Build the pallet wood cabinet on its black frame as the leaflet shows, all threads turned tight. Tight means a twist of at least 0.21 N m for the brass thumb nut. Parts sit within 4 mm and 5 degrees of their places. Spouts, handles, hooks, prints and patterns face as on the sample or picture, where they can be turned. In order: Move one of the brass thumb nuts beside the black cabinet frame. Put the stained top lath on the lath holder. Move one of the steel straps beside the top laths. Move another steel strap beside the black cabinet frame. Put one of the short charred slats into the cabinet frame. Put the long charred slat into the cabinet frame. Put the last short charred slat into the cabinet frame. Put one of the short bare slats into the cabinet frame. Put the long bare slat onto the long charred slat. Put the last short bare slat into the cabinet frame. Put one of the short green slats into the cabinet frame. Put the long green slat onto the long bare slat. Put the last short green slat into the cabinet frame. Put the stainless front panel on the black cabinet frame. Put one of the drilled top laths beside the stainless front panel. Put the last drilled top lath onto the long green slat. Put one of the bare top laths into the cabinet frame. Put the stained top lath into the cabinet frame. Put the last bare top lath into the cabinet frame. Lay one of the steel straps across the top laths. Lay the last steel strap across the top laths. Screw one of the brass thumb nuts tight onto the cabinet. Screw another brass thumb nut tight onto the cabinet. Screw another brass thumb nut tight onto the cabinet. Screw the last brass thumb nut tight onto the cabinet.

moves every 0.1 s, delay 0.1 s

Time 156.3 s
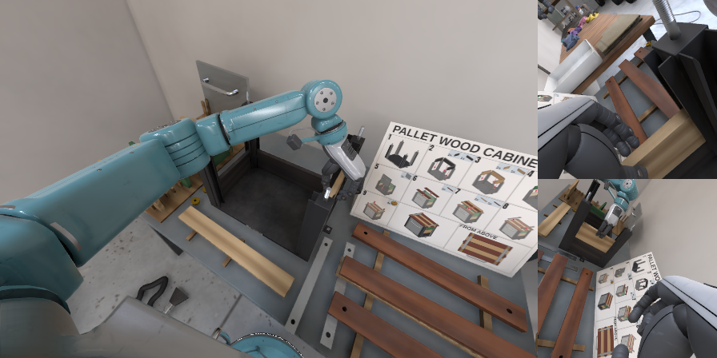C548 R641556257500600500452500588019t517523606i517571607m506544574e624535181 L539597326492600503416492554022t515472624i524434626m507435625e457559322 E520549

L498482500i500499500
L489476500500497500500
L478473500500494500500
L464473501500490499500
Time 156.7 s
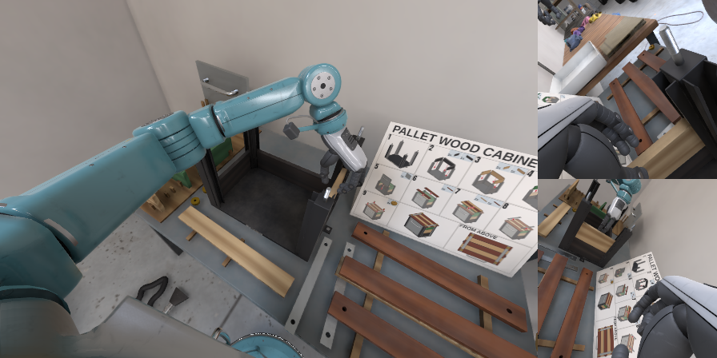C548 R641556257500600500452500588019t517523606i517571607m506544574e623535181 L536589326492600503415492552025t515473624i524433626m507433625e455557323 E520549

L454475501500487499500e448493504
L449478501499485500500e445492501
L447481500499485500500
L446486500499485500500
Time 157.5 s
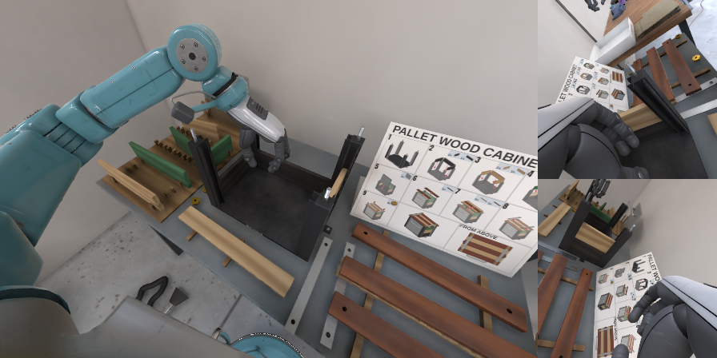C548 R641556257500600500452500588019t517523606i517571607m506544574e624535181 L492574327495600500401495512025t515473624i524433626m507433625e410552319 E520549

L444501502500486499500
L444501502500486499500
L444501503500486500500
L444502504500487500500
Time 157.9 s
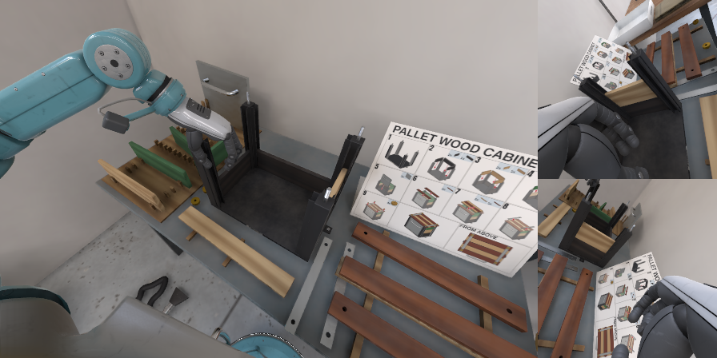C548 R641556257500600500452500588019t517523606i517571607m506544574e624535181 L468575328497600500401497490025t515473624i524433626m507433625e387548303 E520549

L444504505500487500500
L445507509500486499500
L447512512500485500500
L449516515500485500500e490479466
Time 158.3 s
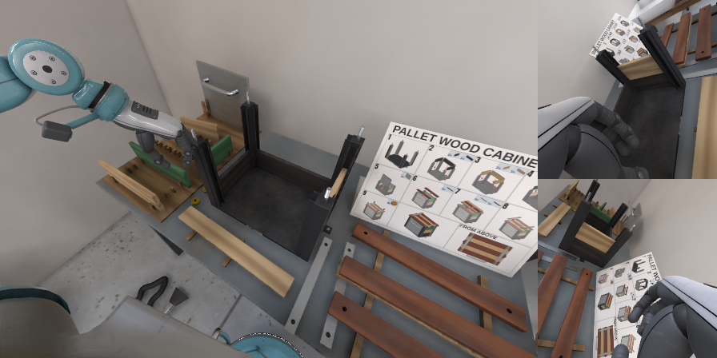C548 R641556257500600500452500588019t517523606i517571607m506544574e624535181 L445577332498600499405498470025t515473624i524433626m507433625e371535281 E520549

L450519518500485500500e493489474
L451521519501485500500e496492481
L453523520501486500500e498493488
L454524521500486500500
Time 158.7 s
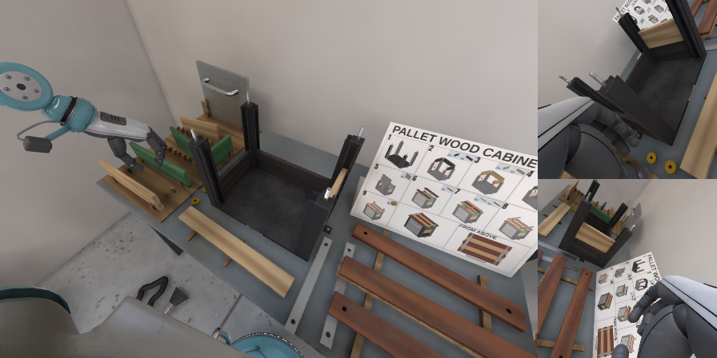C548 R641556257500600500452500588019t517523606i517571607m506544574e624535181 L423586340499600499414499449025t515473624i524433626m507433625e368528269 E520549

L455525522500485501500
L456526521500485501500
L456526521501486500500
L456526522501486500500
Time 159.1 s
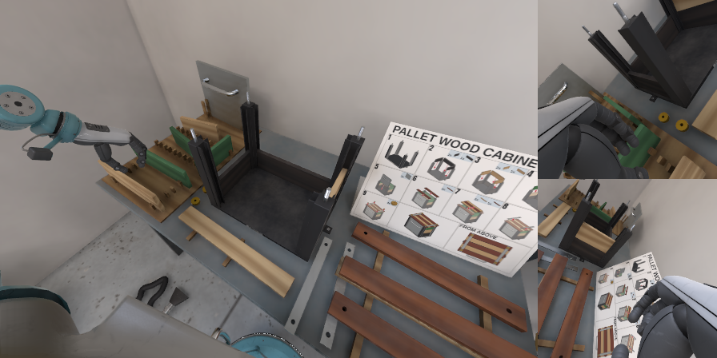C548 R641556257500600500452500588019t517523606i517571607m506544574e624535181 L404596349500600499427499432025t515473624i524433626m507433625e368528269 E520549

L458527521501486501500
L462526519500487501500
L468524516500489500500
L479520511501493500500
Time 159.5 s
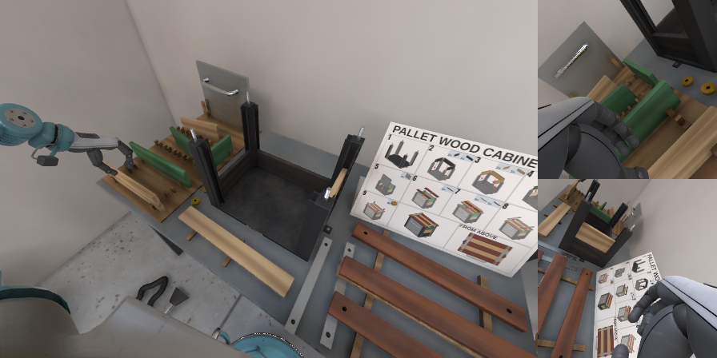C548 R641556257500600500452500588019t517523606i517571607m506544574e624535181 L387608358500600499442499419025t515473624i524433626m507433625e369533274 E520549

L490516505501496501500
L496509502
hold
hold
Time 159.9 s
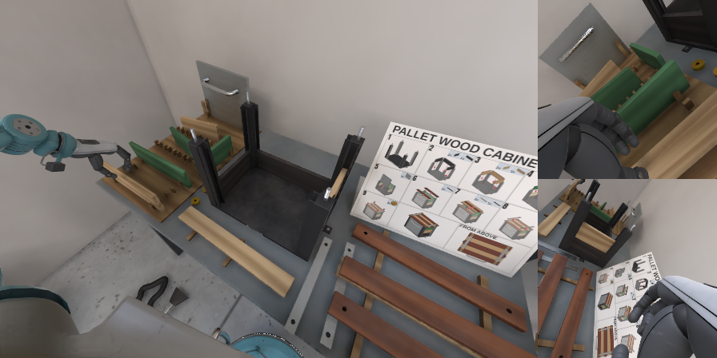C548 R641556257500600500452500588019t517523606i517571607m506544574e624535181 L382613360500600500446499416025t515473624i524433626m507433625e369536277 E520549

L501500500
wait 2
L501505500
L501510499
L501513499
